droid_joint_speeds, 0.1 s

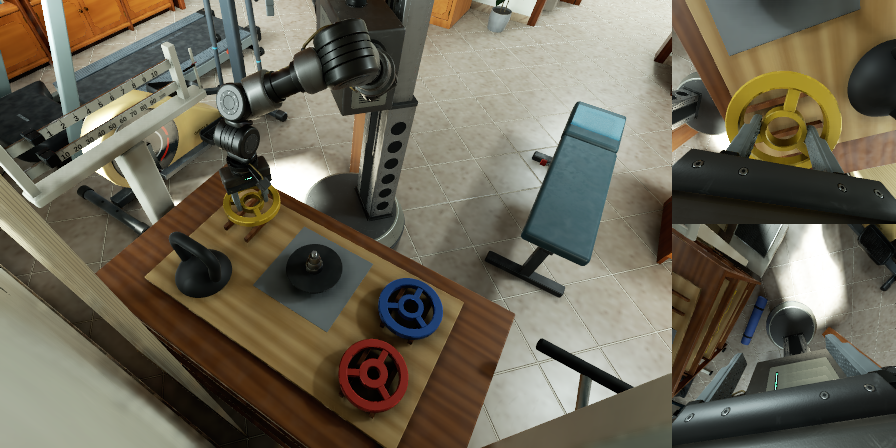R joints 163 1 -105 98 -58 70 -162, 318 10 389, 0 0 -100, 0 -100 0, 110. L joints -32 136 13 107 -52 29 58, 461 481 108, -1 0 -100, 98 21 -1, 60. Torso joints 641. Base. Camera 445 1147 854, -19 -58 -79, -96 26 4

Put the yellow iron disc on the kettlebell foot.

[0.00, 0.01, 0.00, 0.00, 0.00, 0.00, 0.00, 0.00, 0.51, -0.16, -0.45, -0.13, -0.26, 0.18, -0.59, 0.55, 0.000, 0.000, 0.000, 0.00]
